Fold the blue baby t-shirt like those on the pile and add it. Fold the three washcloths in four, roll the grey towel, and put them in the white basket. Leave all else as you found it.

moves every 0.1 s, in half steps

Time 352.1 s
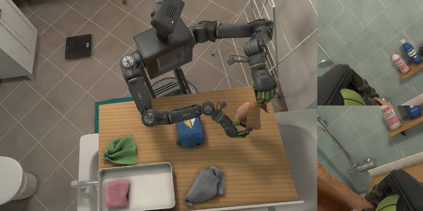C567 R572799333594534503503500400001t515535625i522552626m504550626r487547622l472549609e452799352 L574741345511583445485556581000t517458624i522448626m503455625r487453622l473451609e595757447

Rt503528488i498485493m501491495
Rt505540479i497477489m501487493
Rt505540478
hold
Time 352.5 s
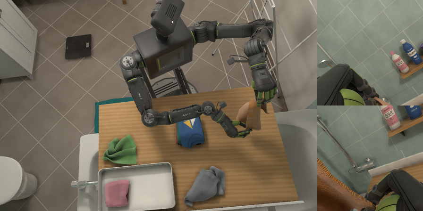C567 R572799333594534503503500400000t516537625i522551626m507550626r487547622l472549609e452799352 L574741345511583445485556581000t517458624i522448626m503455625r487453622l473451609e595757447

hold
hold
hold
hold
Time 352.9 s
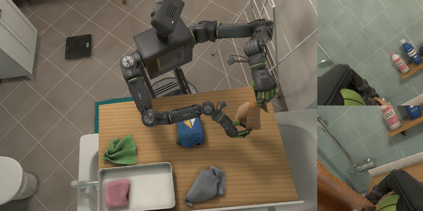C567 R572799333594534503503500400000t516537625i522551626m508550626r487547622l472549609e452799352 L574741345511583445485556581000t517458624i522448626m503455625r487453622l473451609e595757447

hold
hold
hold
hold
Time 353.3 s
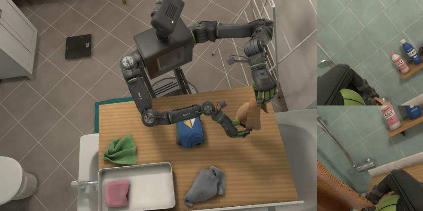C567 R572799333594534503503500400000t516537625i522551626m508550626r487547622l472549609e452799352 L574741345511583445485556581000t517458624i522448626m503455625r487453622l473451609e595757447

hold
hold
hold
hold
hold
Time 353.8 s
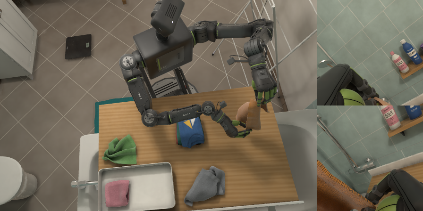C567 R572799333594534503503500400000t516537625i522551626m508550626r487547622l472549609e452799352 L574741345511583445485556581000t517458624i522448626m503455625r487453622l473451609e595757447

hold
hold
hold
hold
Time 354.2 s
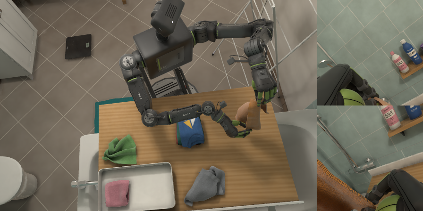C567 R572799333594534503503500400000t516537625i522551626m508550626r487547622l472549609e452799352 L574741345511583445485556581000t517458624i522448626m503455625r487453622l473451609e595757447

hold
hold
hold
hold
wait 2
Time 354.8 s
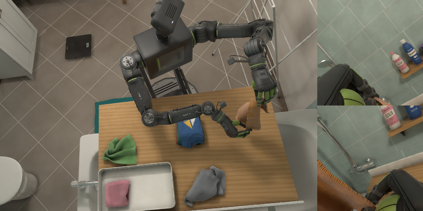C567 R572799333594534503503500400000t516537625i522551626m508550626r487547622l472549609e452799352 L574741345511583445485556581000t517458624i522448626m503455625r487453622l473451609e595757447

hold
hold
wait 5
R487498502496498503500e492488493 L501500503500502500500
R478498502494498506500 L503502504501504503500
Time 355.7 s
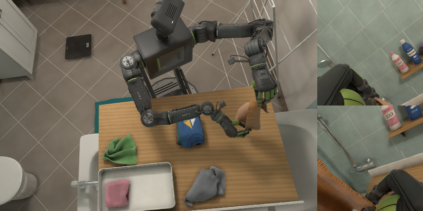C567 R571799333593536503503499400000t516537625i522551626m508550626r487547622l472549609e451798352 L574741345510583445486556581000t517458624i522448626m503455625r487453622l473451609e596757447

R474496502494500511500 L504504505503506504500
R473494504493498512500 L506504506504506502500
R470494504493498512500 L508504507504506502500
R469494506493498512500 L509504505503506504500
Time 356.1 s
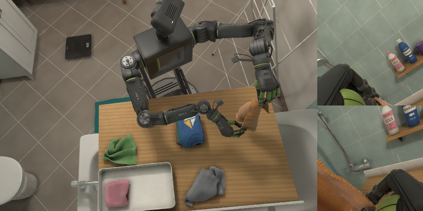C567 R565799333590544502505494400000t516537625i522551626m508550626r487547622l472549609e447795349 L576743346505584446489554583000t517458624i522448626m503455625r487453622l473451609e596759449

R468490505491498513500 L509506505503508504500
R467488507490498515500 L509508505504508502500
R467486507491498516500 L511508506505508503500
R467484507491498516500 L511506506504510505500
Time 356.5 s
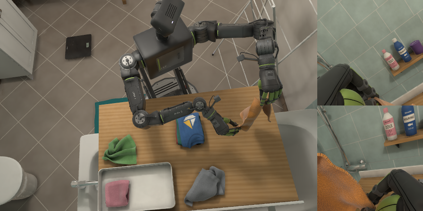C567 R559797334585553500507489401000t516537625i522551626m508550626r487547622l472549609e442791347 L578745347500586448492551585000t517457624i522448626m503455625r487453622l473451609e597761450

R467482507489498517500e481464492 L511508506504510505500
R467478510489496517500e483458493 L512510507505510503500
R467476510490496519500 L511508508505510503500
R468476512490498519500 L512508507505510503500
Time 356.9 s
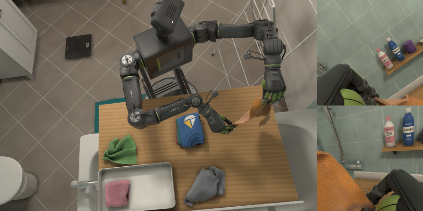C567 R552794336577564497511482402000t516537625i522551626m508550626r487547622l472549609e438782346 L581747348494587452498548588000t517457624i522448626m503455625r487453622l473451609e598763451

R470472513488498518500 L512510507505510503500
R473470513488496518500 L514510508504510505500e503504504
R475468514490498519500 L514510508504510505500e502504501
R476466514490498519500 L512510507505510503500e500504496
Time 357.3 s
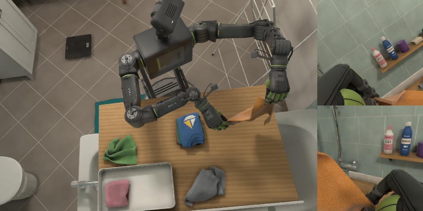C567 R545787339566575491516474405000t516537625i522551626m508550626r487547622l472549609e436774346 L585750350487589456504545589000t517457624i522448626m503455625r487453622l473451609e599764452

R478464515490496519500 L513510505505510503500e499506493
R481462515488498518500 L512508504504510505500e499504493
R483462516489498517500 L511508506504510505500
R487462516491498518500 L511508508504512505500
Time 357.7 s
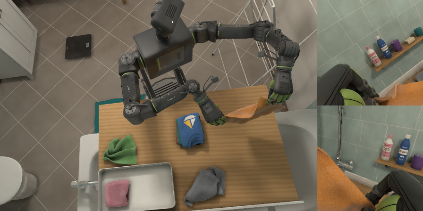C567 R541780341555582486522469408000t516537625i522551626m508550626r487547622l472549609e437765347 L588753351480590461510542590000t517457624i522448626m503455625r487453622l473451609e599765451

R489462517490498519500 L512508507505512503500
R491462516488498518500 L511510506505510503500
R491460516489496517500 L511510506505508503500
R493460517491496516500e514458517 L511508506505508503500
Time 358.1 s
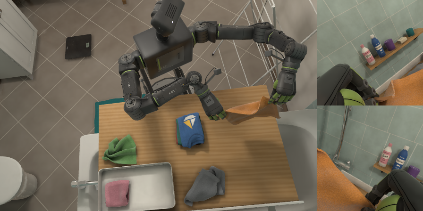C567 R540772344543588480529465411000t517537625i522551626m508550626r487547622l472549609e440756350 L591756352475591466515538591000t517457624i522448626m503455625r487453622l473451609e598766449

R496462516491498516500 L509506505504510505500
R499464515490498515500 L509508505503510504500
R501466514491498513500 L511508506504508502500
R503468515493498512500 L509506505504506502500
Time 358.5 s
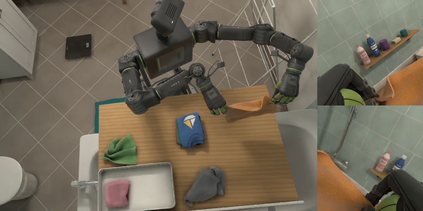C567 R540765347534590474534463414000t517537625i522551626m508550626r487547622l472549609e443748354 L594758353471591470521537591000t517457624i522448626m503455625r487453622l473451609e598767447

R503468515493498512500 L506504506504506502500
R502470513493500510500 L504504505504506502500
R503474511493500508500 L505504503504506502500
R503478511495498509500 L504504502504506502500
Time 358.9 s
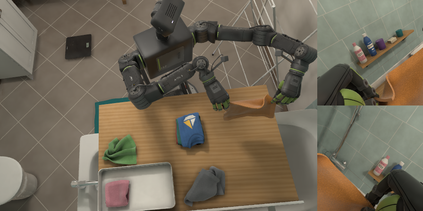C567 R541759350527592470538461416000t517537625i522551626m508550626r487547622l472549609e447743358 L596759354468591474524535591000t517457624i522448626m503455625r487453622l473451609e597766445

R501486507 L501500503
R498494504
hold
hold
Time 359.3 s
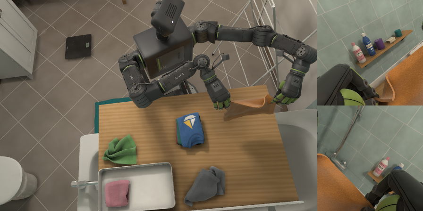C567 R541758350525592470539461416000t517537625i522551626m508550626r487547622l472549609e448742359 L596759354467591475525534591000t517457624i522448626m503455625r487453622l473451609e597766444

hold
hold
hold
hold
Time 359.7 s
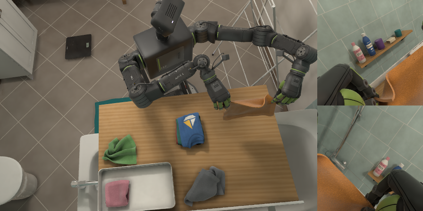C567 R541758350526592470539461416000t517537625i522551626m508550626r487547622l472549609e448742359 L596759354467591475525534591000t517457624i522448626m503455625r487453622l473451609e597766444

hold
hold
hold
hold
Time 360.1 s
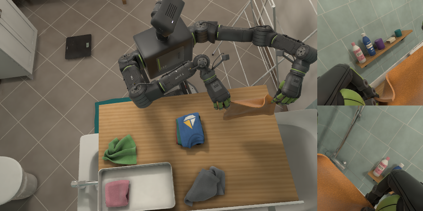C567 R541758350526592470539461416000t517537625i522551626m508550626r487547622l472549609e448742359 L596759354467591475525534591000t517457624i522448626m503455625r487453622l473451609e597766444

hold
hold
hold
hold
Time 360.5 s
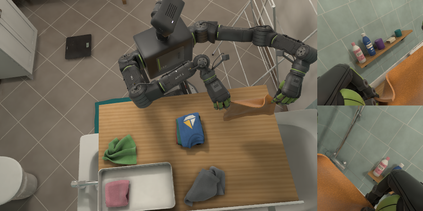C567 R541758350526592470539461416000t517537625i522551626m508550626r487547622l472549609e448742359 L596759354467591475525534591000t517457624i522448626m503455625r487453622l473451609e597766444

hold
hold
hold
hold
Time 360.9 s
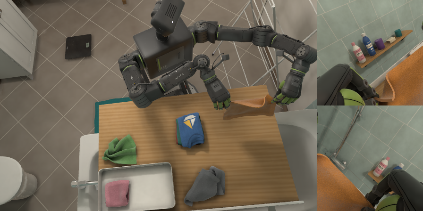C567 R541758350526592470539461416000t517537625i522551626m508550626r487547622l472549609e448742359 L596759354467591475525534591000t517457624i522448626m503455625r487453622l473451609e597766444

hold
hold
hold
hold
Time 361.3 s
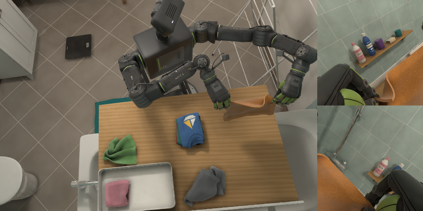C567 R541758350526592470539461416000t517537625i522551626m508550626r487547622l472549609e448742359 L596759354467591475525534591000t517457624i522448626m503455625r487453622l473451609e597766444

hold
hold
hold
hold
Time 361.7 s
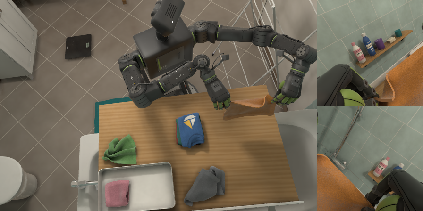C567 R541758350526592470539461416000t517537625i522551626m508550626r487547622l472549609e448742359 L596759354467591475525534591000t517457624i522448626m503455625r487453622l473451609e597766444

R496518507502500501500 L495518509505500498500
R496538516505500503500 L496540516511500497500
R497546519507500504500e506512497 L497548519512500495500
R497544519509500505500 L495546518512500495500
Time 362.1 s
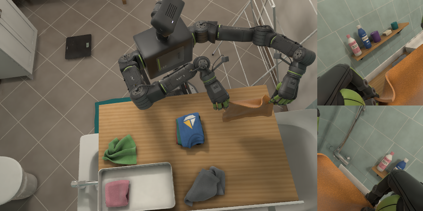C567 R541767353523593473539466415000t517537625i522551626m508550626r487547622l472549609e449744358 L596768357469593481526527593000t517457624i522448626m503455625r487453622l473451609e598769447

R495544518509500505500 L495544518514500496500
R494544515507500504500 L494544515513500498500
R496544512505500503500 L495544513511500497500
R497542510506500501500 L497542510508500498500e504512514
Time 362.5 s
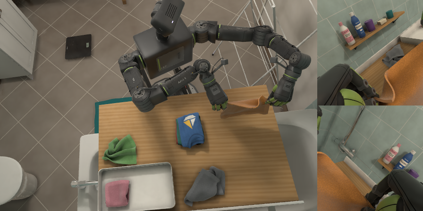C567 R541777356521595478540471413000t517537625i522551626m508550626r487547622l472549609e450748357 L596779361471595490526518595000t517457624i523447626m503455625r487453622l473451609e600773450

R498542508506500501500 L496540507506500497500e504506514
R497540505504500502500 L496540507506500497500e503514506
R496538500504500502500 L496538500507500499500e500516500
R497536494504500502500 L498538492505500498500e499508493
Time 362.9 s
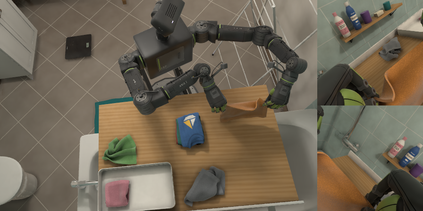C567 R541786357520596481541475412000t517537625i522551626m508550626r487547622l472549609e451753355 L596788361472596494526513596000t517457624i523447626m503455625r487453622l473451609e600775452

R500534479505500503500 L497534480
R499530468505500503500 L497530471498500499500
R499528461506500501500 L499528463497500501500
R500526457506500501500 L501526460497500501500
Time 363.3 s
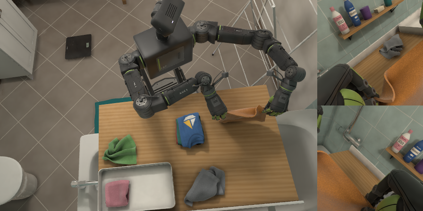C567 R541794350518597486541479411000t517537625i522551626m508550626r487547622l472549609e450758352 L596795354472596494526514596000t517457624i523447626m503455625r487453622l473451609e599778448

R501524460 L501522460496500500500
R500520462e494512494 L500522462496500500500
R499520463 L499522463495500502500
R499520463 L500522466495500502500
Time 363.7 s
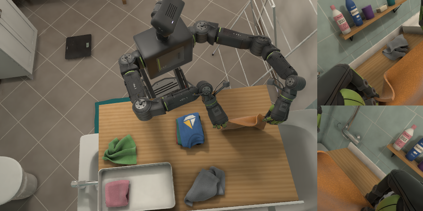C567 R542799341517598487541480411000t517537625i522551626m508550626r487547622l472549609e448762351 L597801345471595490526518595000t517457624i523447626m503455625r487453622l473451609e597780440

R499524463 L500522466496500500500
R501524464 L500522466496500500500
R500524466498500499500 L499524468496500500500
R499524468496500498500 L499526468496498500500
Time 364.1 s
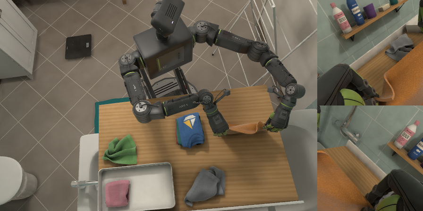C567 R543805333518597486541480411000t517537625i522551626m508550626r487547622l472549609e447766350 L598807337471595487526521594000t517457624i523447626m503455625r487453622l473451609e594783434

R499526468495500497500 L499526468496498500500
R498526470 L498526470496500500500
R498528470496500498500 L498528470495500502500
R500526470495500497500e501514498 L499526472
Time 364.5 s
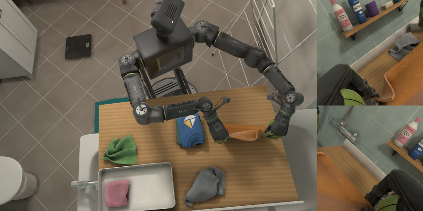C567 R543811325519597483541476412000t517537625i522551626m508550626r487547622l472549609e446771348 L598813330470594484525524594000t517457624i522448626m503455625r487453622l473451609e590785427

R498516483 L498514483
L497500496498500499500
hold
R498496504
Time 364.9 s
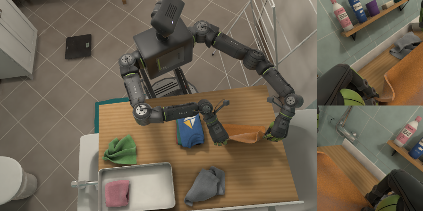C567 R543813324519596482541475412000t517537625i522551626m508550626r487547622l472549609e446771348 L598814328470594483526525593000t517457624i522448626m503455625r487453622l473451609e588786424

hold
hold
hold
hold
hold
